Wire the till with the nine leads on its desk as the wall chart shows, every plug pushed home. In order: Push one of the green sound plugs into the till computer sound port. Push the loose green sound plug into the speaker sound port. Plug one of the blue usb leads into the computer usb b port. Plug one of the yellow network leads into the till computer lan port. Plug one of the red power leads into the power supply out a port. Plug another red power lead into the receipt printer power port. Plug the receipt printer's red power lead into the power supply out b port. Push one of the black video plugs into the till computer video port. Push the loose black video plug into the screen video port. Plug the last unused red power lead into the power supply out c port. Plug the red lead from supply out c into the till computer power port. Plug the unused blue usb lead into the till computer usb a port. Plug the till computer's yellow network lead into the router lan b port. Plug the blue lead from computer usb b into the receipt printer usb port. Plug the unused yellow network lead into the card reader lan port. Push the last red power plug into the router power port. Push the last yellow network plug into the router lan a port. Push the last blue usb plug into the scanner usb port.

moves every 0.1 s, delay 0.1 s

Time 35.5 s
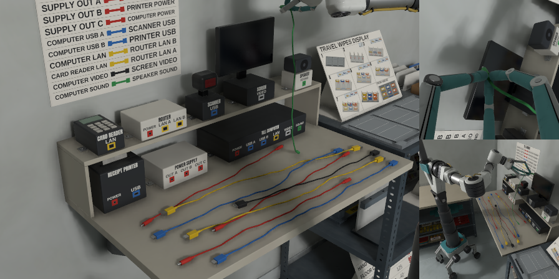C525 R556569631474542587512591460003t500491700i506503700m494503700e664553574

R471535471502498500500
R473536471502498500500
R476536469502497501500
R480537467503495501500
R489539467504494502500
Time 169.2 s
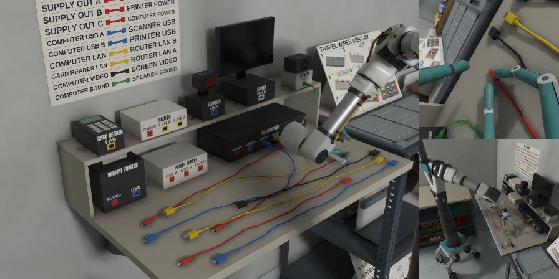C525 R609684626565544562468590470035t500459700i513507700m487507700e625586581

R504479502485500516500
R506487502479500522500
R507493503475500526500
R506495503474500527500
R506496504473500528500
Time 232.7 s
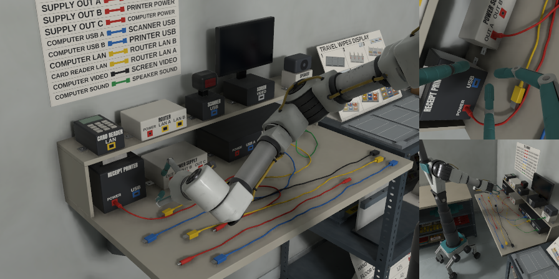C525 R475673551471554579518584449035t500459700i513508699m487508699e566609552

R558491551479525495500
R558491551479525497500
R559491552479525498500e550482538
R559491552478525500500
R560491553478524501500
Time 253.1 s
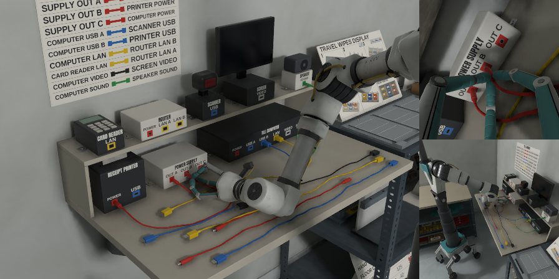C525 R487684580437524574515597482004t500496700i509508701m494506699e584604566

hold
Rt500502498m501497499
Rt500500498m502495499
Rm503494498
Rt500503497m506494497
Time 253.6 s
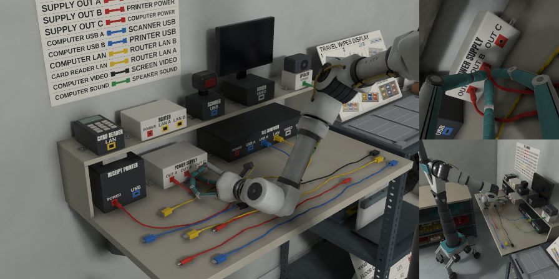C525 R487684580437524574515597482005t500489701i509504700m494501699e584604566

Rt500508497m509496497
Rt500512496m512498496
R498498501t500515496m515500495
R497499503t500517496m516500495
R496499505t500515497m517499494
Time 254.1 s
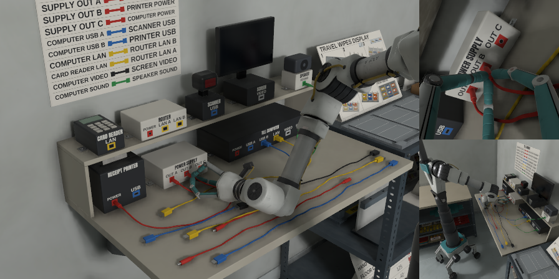C525 R487684580437524574515597482002t500496698i511506701m497503698e584604566

R496498506t500509499m516495493
R495498507t500503500m515489492
R495498508
R495498508
Rt500494500m496495501
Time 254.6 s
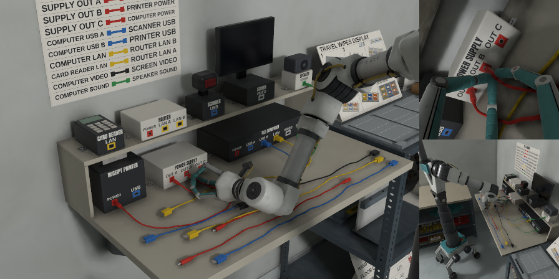C525 R487684581437524574516597481003t500498700i514508702m500505697e584604566

Rt500490499m492492502
Rt500488499m489490503
Rm488490505
Rt500500501m493494505
Rt500507501m507504501
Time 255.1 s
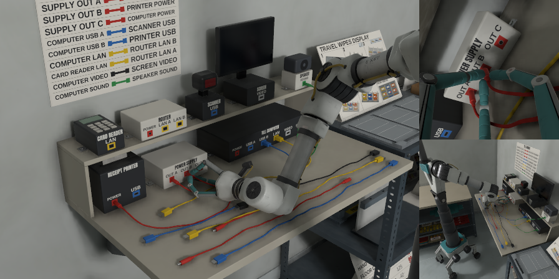C525 R486684582437524574515597482011t500485699i506502699m487494700e584604567

Rt500509501i495496498m518512497
Rt500514499i495495497m521513493
R501499496t500517497m520513493
R503499495t500517496m521512492
R504500493t500513496m521503491
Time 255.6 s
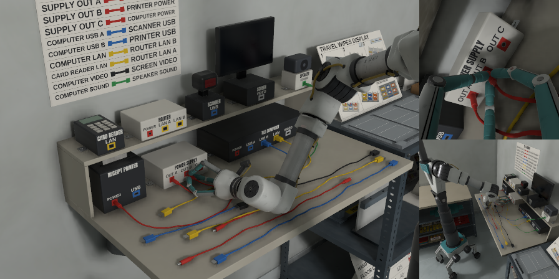C525 R485684583437523574515597482002t500500699i510500699m497512699e583604567

R504499493t500498499m505493496
Rt500492501m493490502
R503499496t500490502m490491503
Rm490494503
Rt500495501
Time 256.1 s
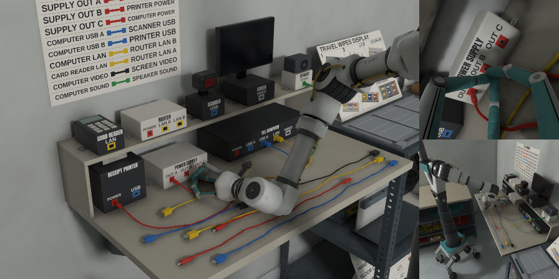C525 R487684581437524574515597482001t500498699i509495698m506505695e584604566

hold
Rt500488501i505513501m482503504
hold
Ri504512501
hold
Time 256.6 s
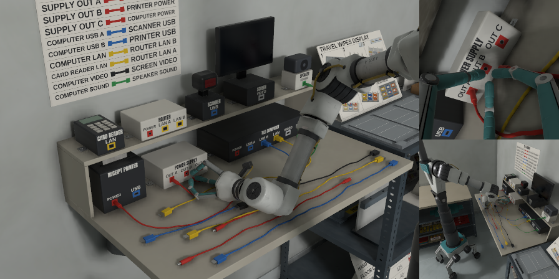C525 R487684581437524574515597482014t500486700i512506699m489506699e584604566

R500499499
hold
hold
hold
hold
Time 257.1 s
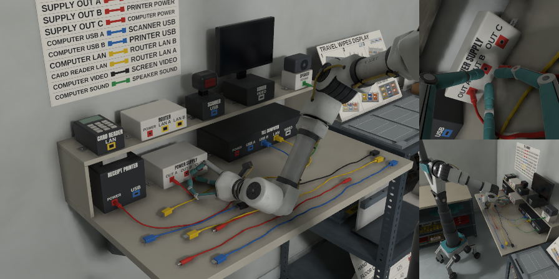C525 R487684581437524574515597482017t500485700i513507699m488507699e584604566

hold
R508491492499500499500
R514484486497499496500
R518481487493497492500
R516485493489495488500
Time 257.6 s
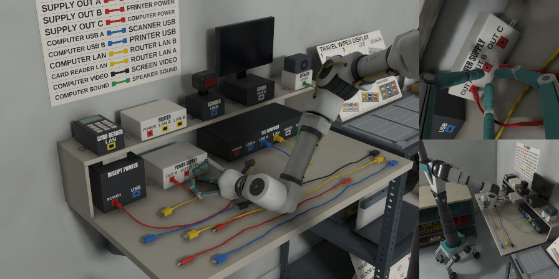C525 R490681578437529572520596478018t500485700i513508699m487507699e587600570

R514488499486495486500e526465524
R513490500485494485500e526464522
R513491500485494485500e527464520
R513491500485494485500
R512492500485494486500
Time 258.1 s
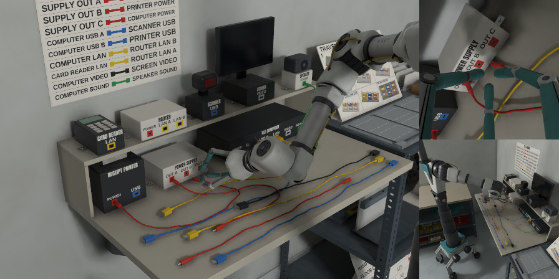C525 R496679577441557557542582461018t500485700i513508699m487507699e598585579

R510492500487494487500
R508494500489495489500
R506494499492497492500
R504496499495498495500
hold
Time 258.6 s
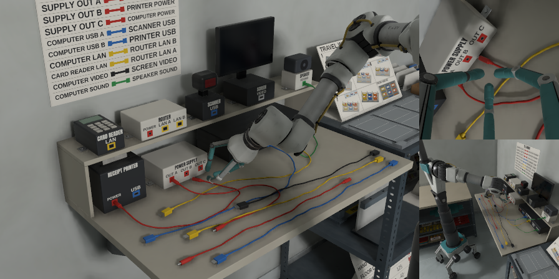C525 R500678577448573544556568453018t500485700i513508699m487507699e605578582

hold
hold
Rt500504500i492496500m507496500
hold
hold
hold
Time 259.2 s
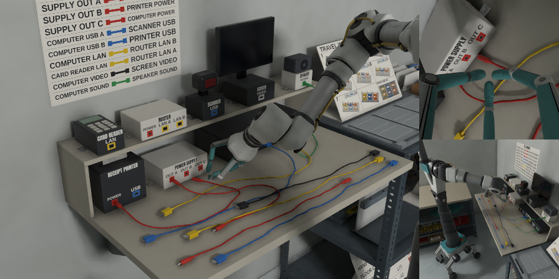C525 R500678576448574543557567453006t500488700i507504699m493504699e606576582

hold
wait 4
R498503504500496499500
R495507510500491499500
R493511516499486498500
R493512518499485498500
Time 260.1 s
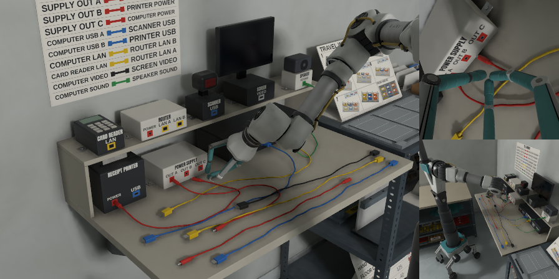C525 R499680579447575539561566456004t500489700i506504699m494503699e606576583

R493511516499487499500
R495510511499490499500
R497509506
R498508502
R498508500500499500500
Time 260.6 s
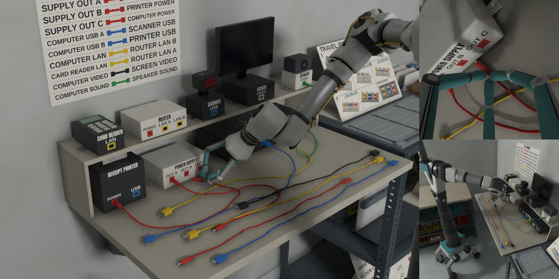C525 R496685584443577529568564465004t500489700i506504699m494503699e608576583

R498507500
R499504499
hold
hold
R508499495
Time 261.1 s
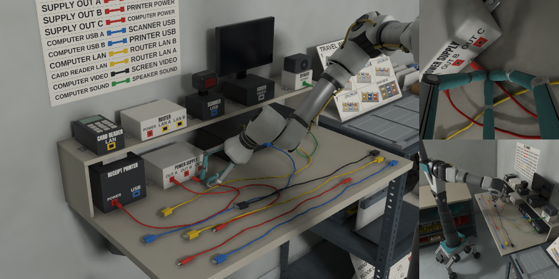C525 R495688584443577529568564466004t500489700i506503699m494503699e607578582

R516499491i499500501
R523499488
R525498487i499502501
R523496488
R520492489i500504500
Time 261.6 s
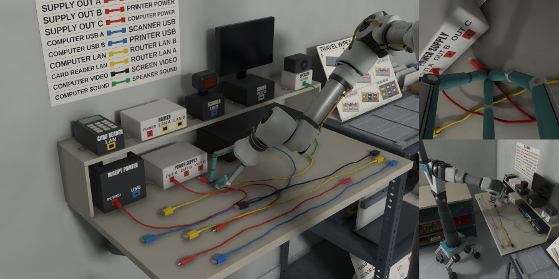C525 R504688580443576529568564466003t500489700i505503700m494503699e614578583

R513485493i501502499e520496502
R506480496i501500499e518498501
R502483498
hold
hold
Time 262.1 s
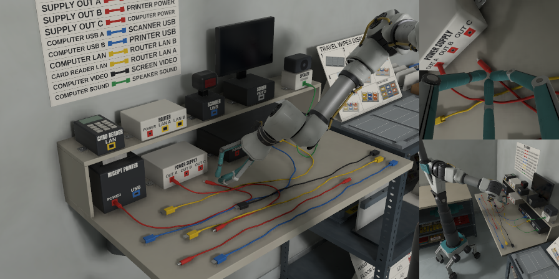C525 R507682578443577529568564466004t500489700i506504699m494503699e620576584

Ri499499500
hold
Rt500487500i507504500m493504500
Rt500483500
Rt500483500m494504500
Rt500482500
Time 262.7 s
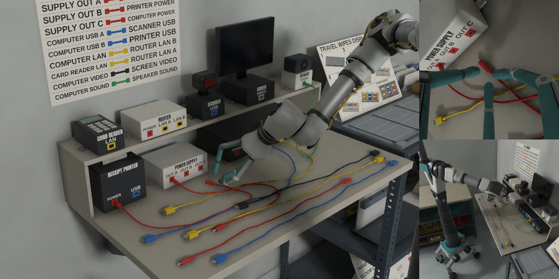C525 R507682578443577529568564466025t500472700i513507699m487507699e620576584

hold
hold
hold
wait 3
R497497500497500494500
R494496502493501487500
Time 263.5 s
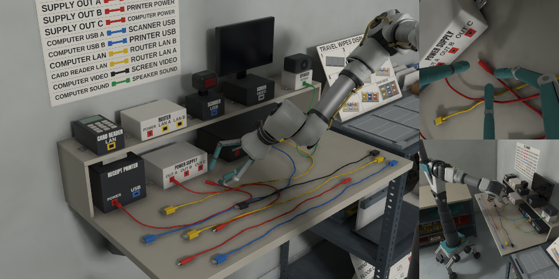C525 R507682578443577529569564466035t500460700i513508699m487508699e619576584

R490494503490501480500
R490495505488501475500e459477499
R489495504487501473500e452479496
R489495503486502472500e446482492
R490497502487502474500e444485488
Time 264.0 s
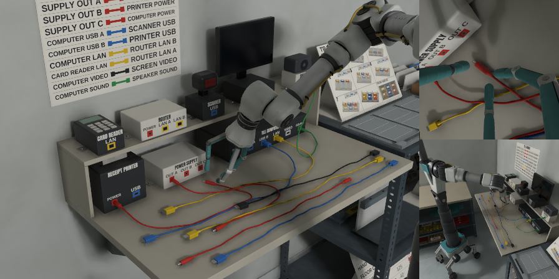C525 R505682581471594515584533456035t500460700i513508699m487508699e602567583

R490500501490501480500
R491502500493500487500
hold
R500501499499501497500
R501499499
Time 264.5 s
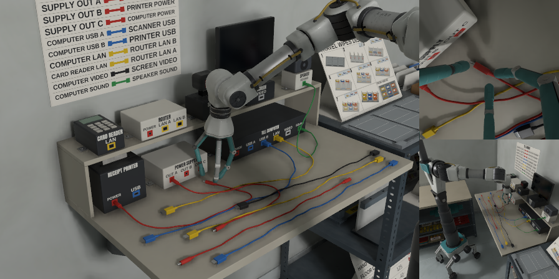C525 R502683581493600503588508453035t500459700i513508699m487508699e588565579

hold
hold
R501503498
R502508498500500499500
R502510498
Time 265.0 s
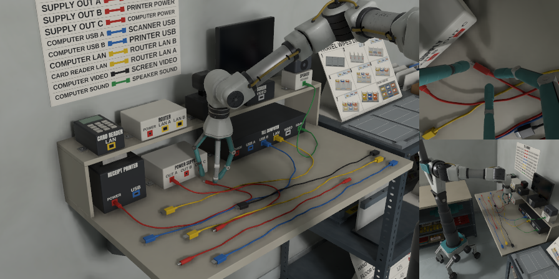C525 R502684581494600503588507452035t500459700i513508699m487508699e587566579

R501508498
R501506498
R501504499
hold
R501501499t500502499
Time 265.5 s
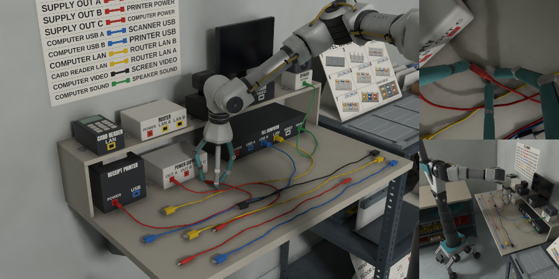C525 R502688581495600503588506452035t500459700i513508699m487508699e586568578

Rt500503499
Rt500504499
hold
Rt500501501i501500501m500500501
Rt500499502
